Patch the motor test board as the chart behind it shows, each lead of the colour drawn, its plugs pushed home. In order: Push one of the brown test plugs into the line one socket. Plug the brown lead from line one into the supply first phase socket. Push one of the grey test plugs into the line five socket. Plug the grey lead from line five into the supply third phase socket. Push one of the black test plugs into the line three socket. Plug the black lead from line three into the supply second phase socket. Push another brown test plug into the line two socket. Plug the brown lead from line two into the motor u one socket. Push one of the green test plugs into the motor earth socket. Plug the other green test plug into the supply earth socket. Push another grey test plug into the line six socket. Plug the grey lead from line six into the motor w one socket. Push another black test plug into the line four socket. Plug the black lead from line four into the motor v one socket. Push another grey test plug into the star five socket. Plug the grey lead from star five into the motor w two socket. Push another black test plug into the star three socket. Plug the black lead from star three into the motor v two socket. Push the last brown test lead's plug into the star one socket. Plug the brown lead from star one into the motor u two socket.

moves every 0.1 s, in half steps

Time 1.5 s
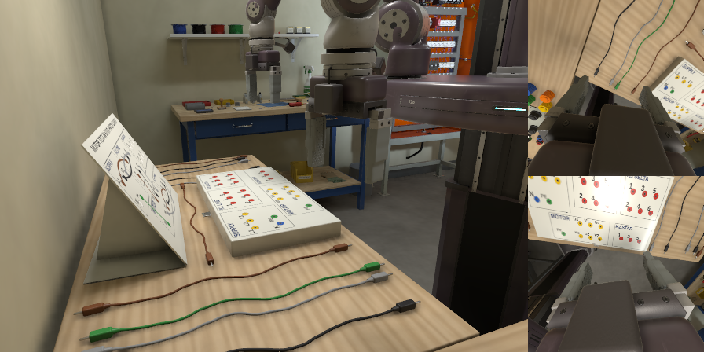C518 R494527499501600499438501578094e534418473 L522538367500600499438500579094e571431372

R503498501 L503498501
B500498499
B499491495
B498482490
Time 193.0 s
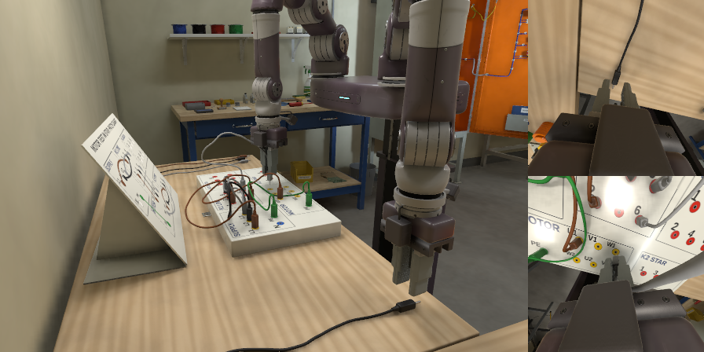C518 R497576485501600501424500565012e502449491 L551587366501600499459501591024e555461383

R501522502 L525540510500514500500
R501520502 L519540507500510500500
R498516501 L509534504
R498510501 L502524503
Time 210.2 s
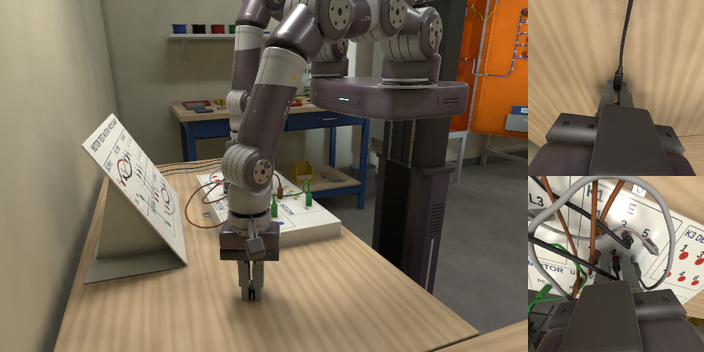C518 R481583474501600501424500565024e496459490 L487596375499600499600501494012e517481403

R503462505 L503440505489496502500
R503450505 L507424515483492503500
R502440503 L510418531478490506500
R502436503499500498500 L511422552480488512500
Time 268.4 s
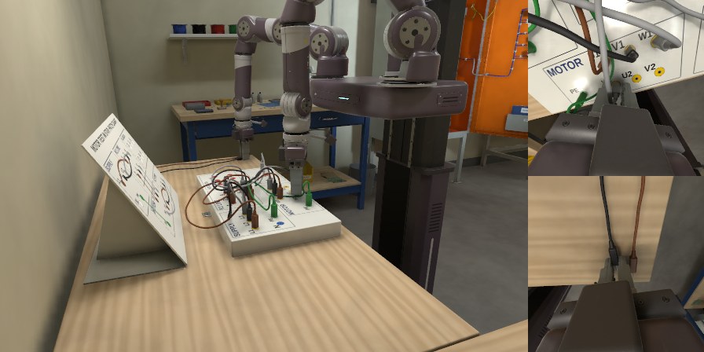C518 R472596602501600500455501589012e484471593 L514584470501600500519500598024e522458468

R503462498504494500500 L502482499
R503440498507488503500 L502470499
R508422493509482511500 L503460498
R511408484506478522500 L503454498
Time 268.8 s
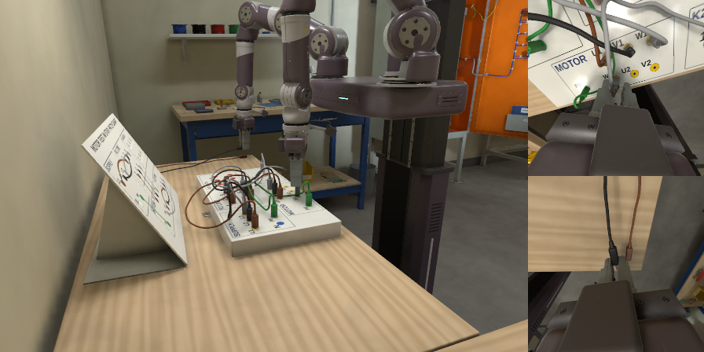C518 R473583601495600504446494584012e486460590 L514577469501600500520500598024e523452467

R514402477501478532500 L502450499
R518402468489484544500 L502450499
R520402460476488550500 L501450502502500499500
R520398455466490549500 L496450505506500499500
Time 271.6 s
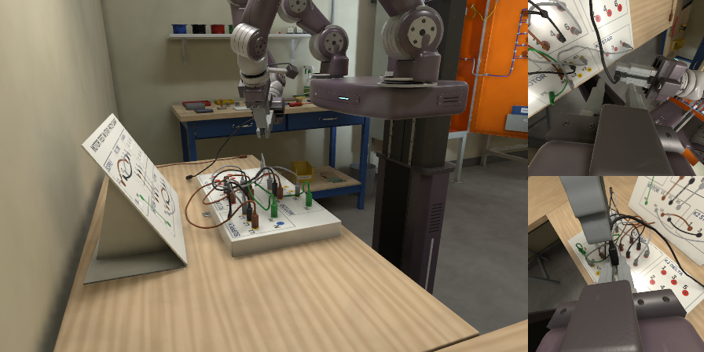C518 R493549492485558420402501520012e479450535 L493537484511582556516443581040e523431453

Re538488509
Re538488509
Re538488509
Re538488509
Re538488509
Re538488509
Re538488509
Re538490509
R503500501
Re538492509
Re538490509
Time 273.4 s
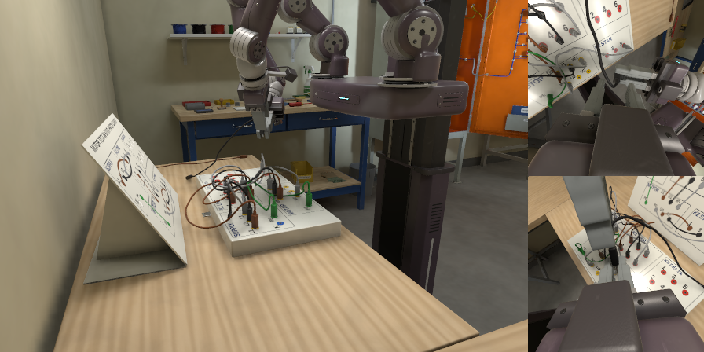C518 R493550492485558420402501520012e479451535 L493540486511582556516443580040e521433454

L496528521
L499522517
L502514511
L501508506
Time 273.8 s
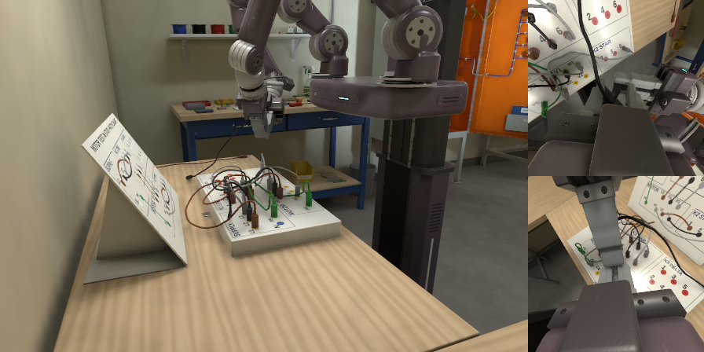C518 R493550492485558420402501520012e479451535 L492545490512582557516442580040e518437457

hold
L503500501
L503500501500500500460
hold
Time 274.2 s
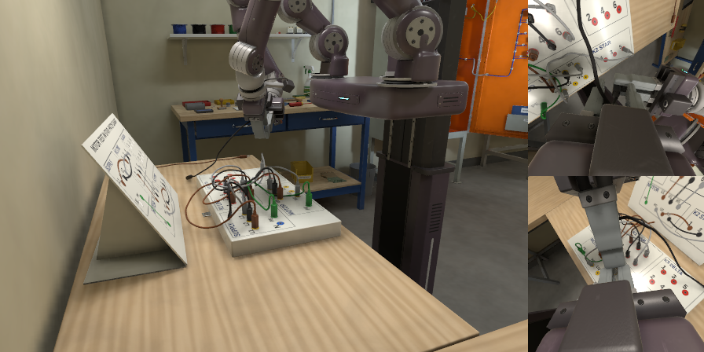C518 R493550492485558420402501520012e479451535 L492546490512582557516442580038e518438457

hold
hold
hold
hold
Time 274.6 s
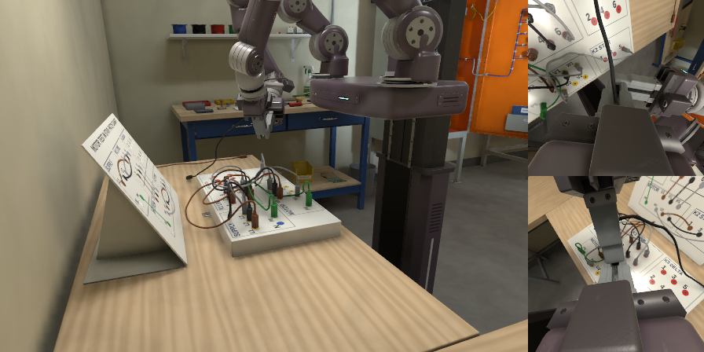C518 R493550492485558420402501520012e479451535 L492546490512581557516442580012e518438457

hold
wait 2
R503496501498500501518
hold
R503498501
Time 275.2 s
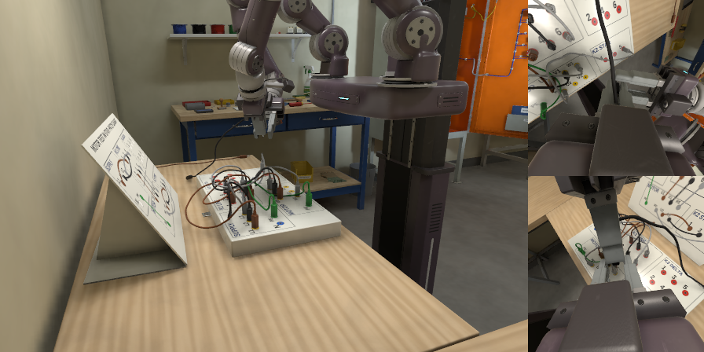C518 R493550492485558420402501519030e479451536 L492546490512582557516442580012e518438457

R502498499500500500500
R502494503
R505488511
R502484527504498502500e517474536 Le497502502
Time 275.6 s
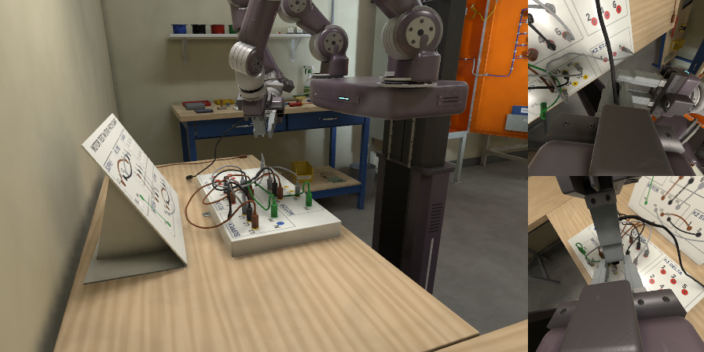C518 R493549493485558420402501519030e479450537 L492546490512581557516442580012e518438457

R497478544510498508500e531456551
R482480558521494515500e551440549 L503500505496500500500e498500501
R463490567533490524500 L505504511490502499500e501498518
R448500572545486531500 L508512525482506497500
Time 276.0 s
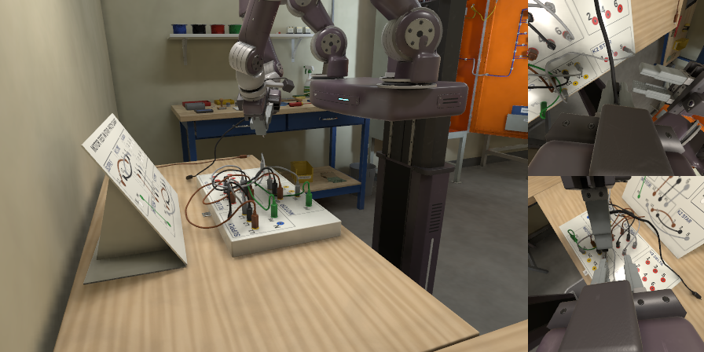C518 R489545504482567428402488514030e488439547 L492546492513583554516445582012e518437459

R433508574554484535500 L509522541469510495500
R421512578560484534500 L509530558460510499500
R414512583564484529500 L508536568452508506500
R411510589565484522500 L508542570453504512500
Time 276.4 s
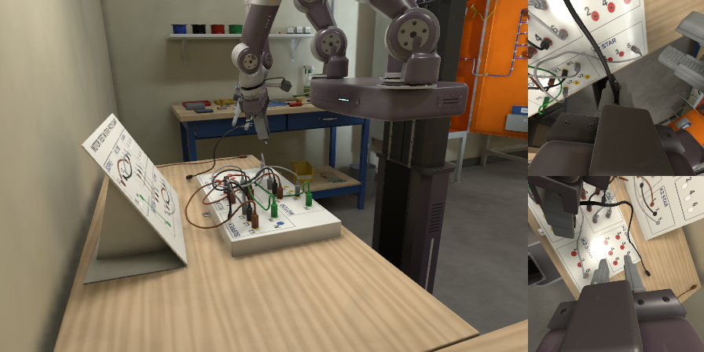C518 R475548518472583452406466496030e496430546 L493552501517593532521465591012e518439475

R411508592561486512500 L506548567459498518500
R409508593555490506540 L504556556468494520500
R408508591549494500540 L504562545478492518500
R422506576540496497540 L503554528487494513500
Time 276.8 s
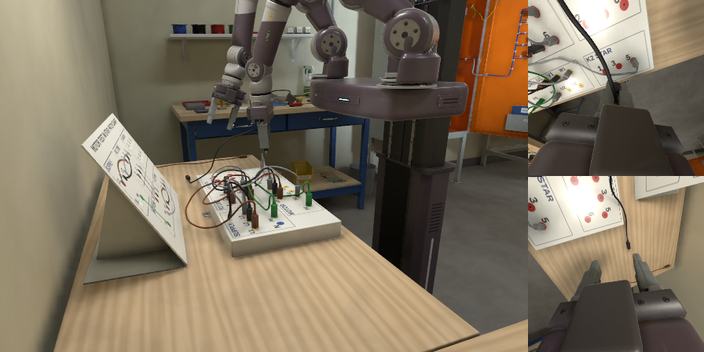C518 R456551537468594485411465472060e495431546 L494563515505600505522494597012e521447494

R449502550526500496524 L502532511494496506500
R468498531514502496500 L503516501
R472496524510500497500 L503510498
R475500525510500497500 L504512500498498501500
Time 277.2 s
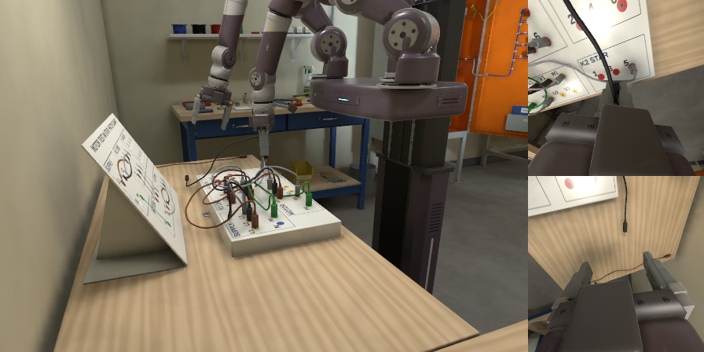C518 R445552548472596501410474466094e490433547 L493570518501600501520499598012e520452497

R476502526509500495500 L503512501
R476502526509500495500 L502510503
R472510531507500489500 L501510502501500502500
R466526537504500479500 L503510501
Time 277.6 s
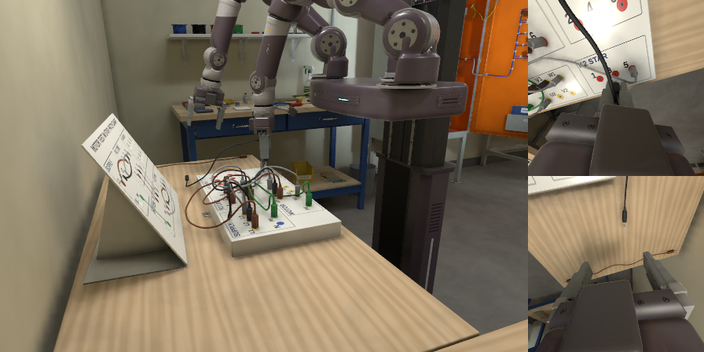C518 R439554554477597507409481464094e485436548 L493573518501600500519500598012e520454498

R462542537499500472500 L502508499
R465556535495498473500 L502504499
R474564527490498476500 L502502499
R486554516491500482500
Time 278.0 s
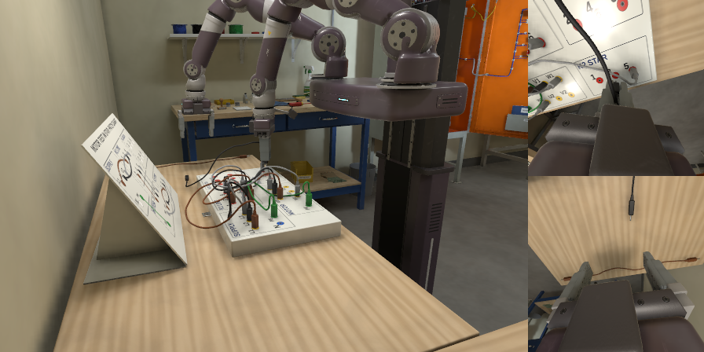C518 R432565561497600503407499464094e475452554 L493574518500600500519500598012e519455499

R494536509496500493500
R498516504
hold
R502498499500500500500
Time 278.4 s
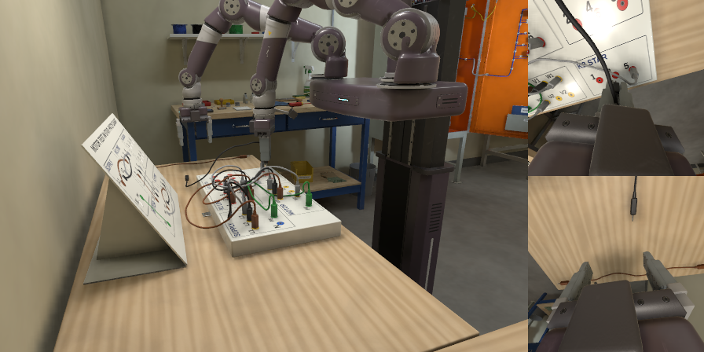C518 R431571562501600501407501464094e473458556 L494574518500600500519500598012e519455499

hold
hold
hold
hold
hold
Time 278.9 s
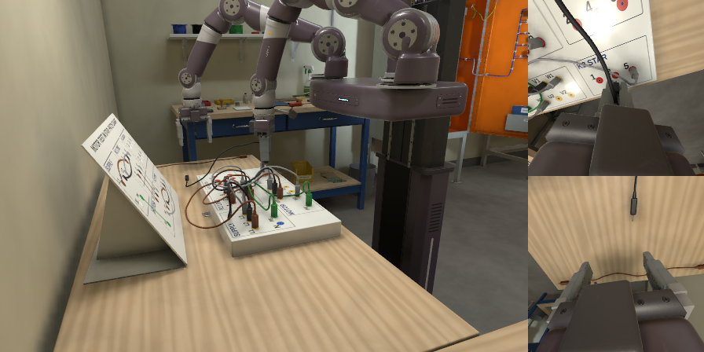C518 R430571562501600500407501464094e473458556 L493574518500600500519500598012e519455499

hold
hold
R503496498
hold
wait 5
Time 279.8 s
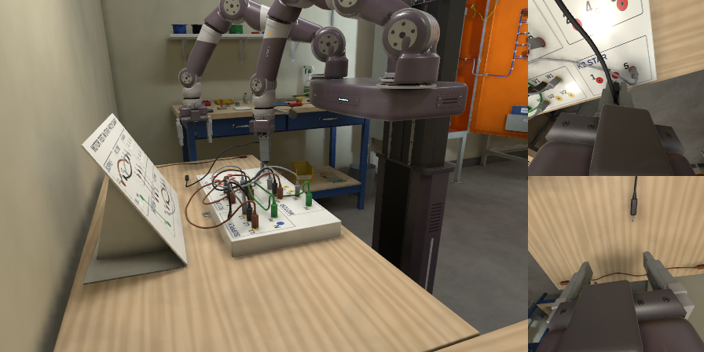C518 R431570562501600500407501464094e473458556 L493574518500600500519500598012e519455499

R500498488 L503510498
R495498473499502503500 L502522496498500501500
R487498452500506504500 L502526496
R482502432501510506500 L501524497
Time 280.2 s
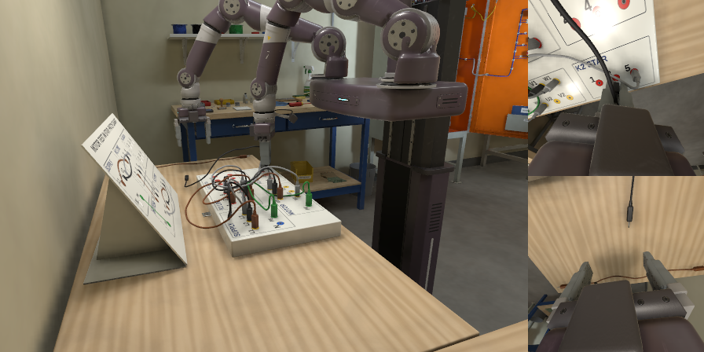C518 R429571557500600500406500466094e472458552 L494578518500600499519501598012e518458500

R481518423500514504500 L499518498
R483536426498516501460 L499514498
R486552443497518499460 L500510500
R492558460498518497460
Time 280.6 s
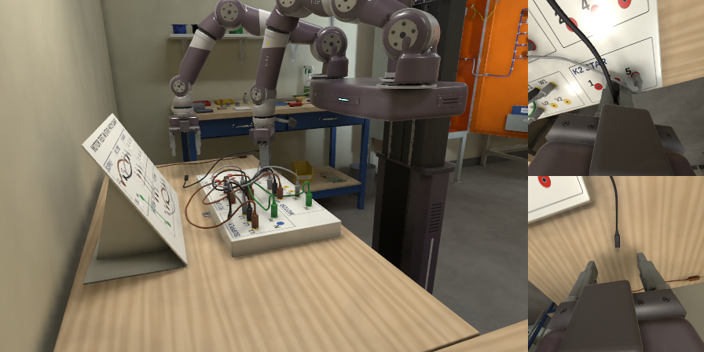C518 R425578543499600501403499477058e469465543 L493581518501600500519500598012e517461500

R498550478499512498466 L502506499
R500532488499506498500
R501514495
hold
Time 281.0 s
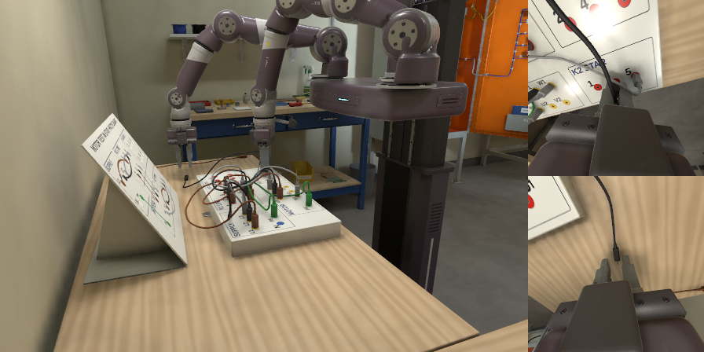C518 R425586539501600500402501483024e467473541 L493581518500600500519500598012e517461500

hold
hold
hold
R500506507500504500506 L502510499
R498516515501508502500 L502520499
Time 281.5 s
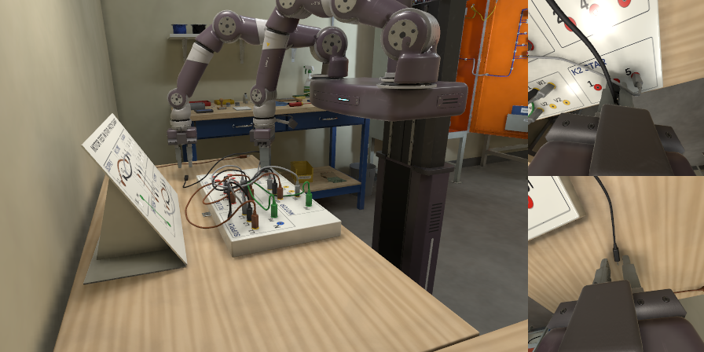C518 R424586540501600500401501484030e467474542 L493582518500600500519500598012e517462500

R497528525501510502500 L502522499
R498538527500510500500 L502522499
R498540520500508500500 L502520499
R501538509 L502518499
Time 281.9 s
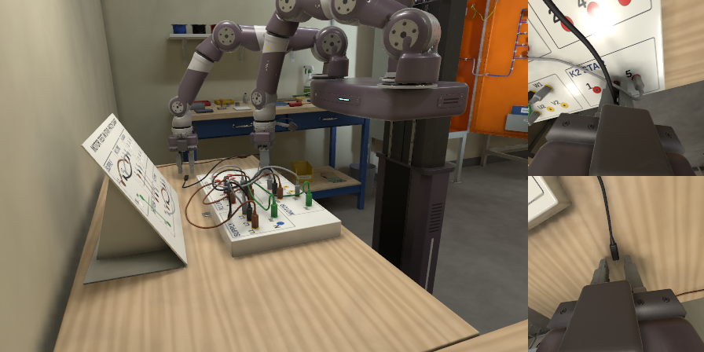C518 R424594545501600500400501490030e466481545 L493584518500600499519501598012e517463501

R499526503
R500516500
hold
R502502499
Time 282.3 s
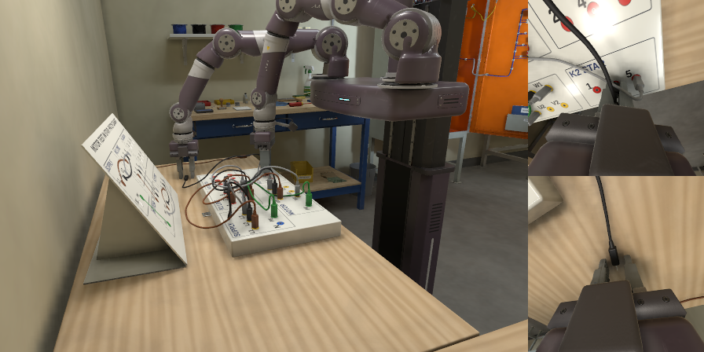C518 R424598545501600500400501491030e466485545 L493584518500600500519500598012e517463501

hold
hold
R500500500500500500470 L502508499
L503500498
L503498498
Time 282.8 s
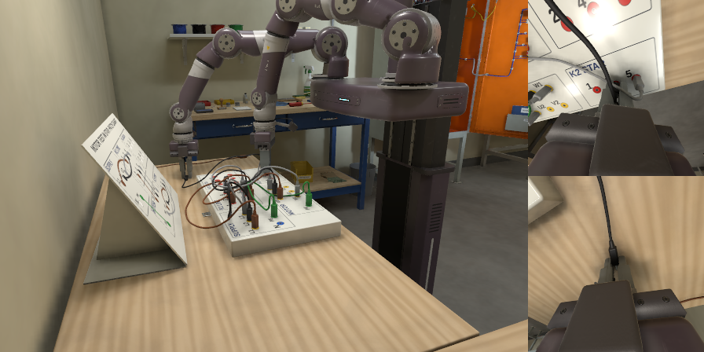C518 R424598545501600500400501491012e466485545 L493584518500600500519500598012e517463501

hold
hold
hold
hold
L502496499499500498512
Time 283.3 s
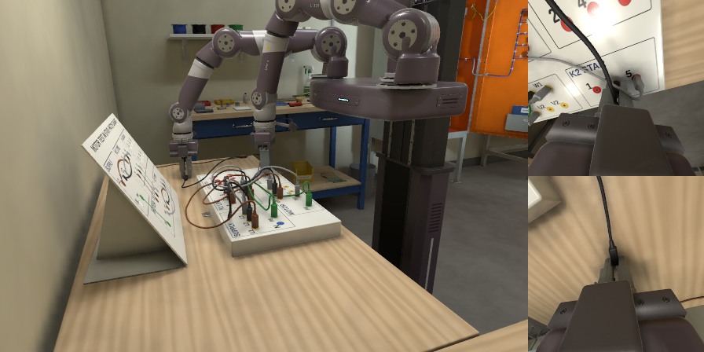C518 R424598545501600500400501491012e466485545 L493584518500600500519500598017e517463501

hold
hold
hold
R502494499 L503494501
R502482499501500502500 L503486501
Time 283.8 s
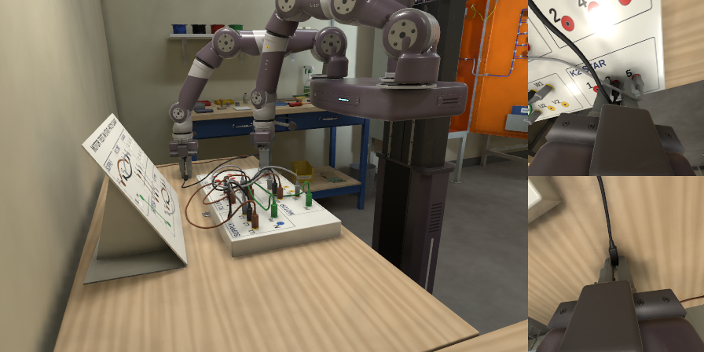C518 R424598545501600500400501491012e466485545 L493584518501600499519501598024e517463501

R503460498505500504500 L502470499
R507436496508500509500 L503450498
R516420488512498516500 L504432495503500501500
R531414479515496521500 L504420491504500500500
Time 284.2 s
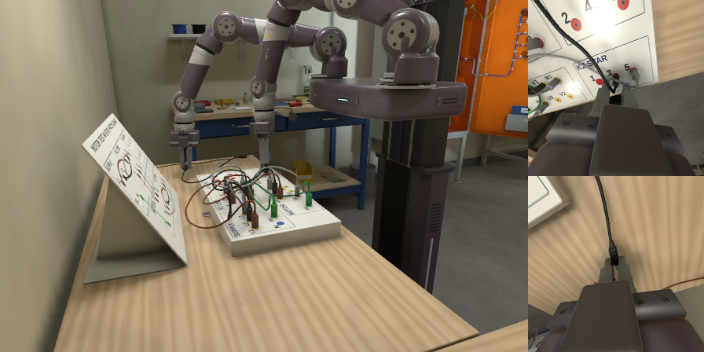C518 R424586545493600506401494490012e468471542 L494574518500600500519500598024e520454498

R548416464507494524500 L503418477508502498516
R561422451496494521500 L505424462514502496500
R572428442483496515500 L506430445523500495500
R581432437472496512500 L508432432529500494500
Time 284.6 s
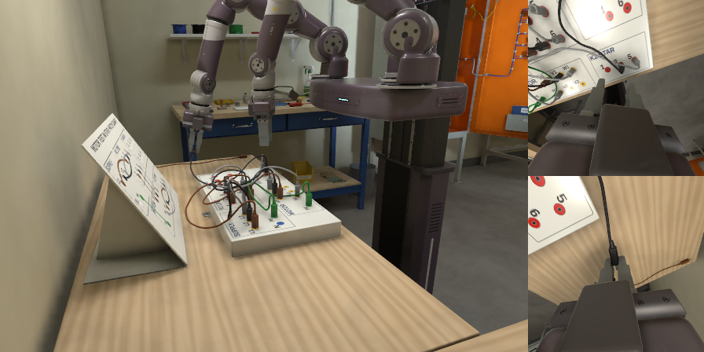C518 R435569536478597504403478487012e477449537 L494558510502599511520489597040e523440487

R585436436464498510500 L508434425531500493500
R587438435460500511500 L508434425531500493500
R588446433455504506500 L508434425533500492500
R589456431452504501500 L508434425534500494500
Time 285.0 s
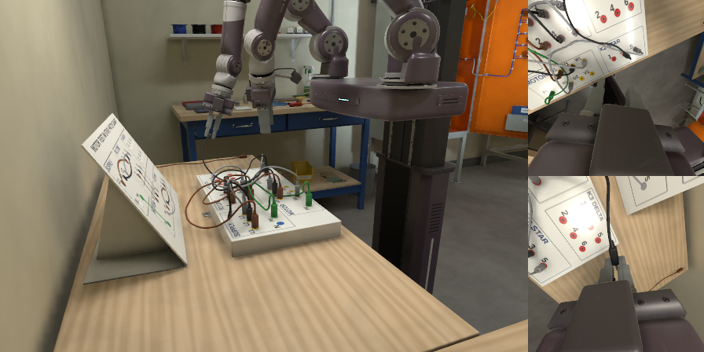C518 R450557524471594481405469493012e488435538 L495545497506595530519469593040e527430467

R592468428449504496500 L507440428531500493500
R597480425447504490500 L505446436528500492500
R600490423446506484500 L500464453523500495500
R600492425444506478500 L494486475517500497500
